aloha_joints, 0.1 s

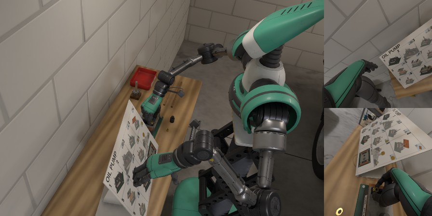R joints 45 42 -63 108 58 -56 -2, 425 -36 87, -1 0 -100, 51 86 0, 5, tips 15 32 124, 16 60 125, 7 44 67, -10 42 60, -22 41 54. L joints 2 57 41 118 66 -101 4, 372 465 342, 0 0 -100, -100 0 0, 96, tips 15 12 123, 21 -106 124, 4 -106 125, -13 -107 122, -28 -104 102. Torso joints 369. Base. Camera 390 1023 1132, 0 -74 -67, -99 -9 11
[0.030, 0.988, 0.717, 2.053, 1.156, -1.767, 0.068, 1.00, 0.015, 0.012, 0.123, 0.021, -0.106, 0.124, 0.004, -0.106, 0.125, -0.013, -0.107, 0.122, -0.028, -0.104, 0.102, 0.780, 0.730, -1.103, 1.890, 1.013, -0.983, -0.036, 0.06, 0.015, 0.032, 0.124, 0.016, 0.060, 0.125, 0.007, 0.044, 0.067, -0.010, 0.042, 0.060, -0.022, 0.041, 0.054, 0.369, 0.000, 0.000, 0.000]

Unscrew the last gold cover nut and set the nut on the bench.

[0.031, 0.990, 0.715, 2.053, 1.156, -1.766, 0.070, 1.00, 0.015, 0.012, 0.123, 0.021, -0.106, 0.124, 0.004, -0.106, 0.125, -0.013, -0.107, 0.122, -0.028, -0.104, 0.102, 0.711, 0.718, -1.077, 1.976, 0.714, -1.055, 0.377, 0.00, 0.016, 0.039, 0.122, 0.016, 0.057, 0.124, 0.007, 0.043, 0.072, -0.010, 0.040, 0.064, -0.021, 0.040, 0.058, 0.369, 0.000, 0.000, 0.000]
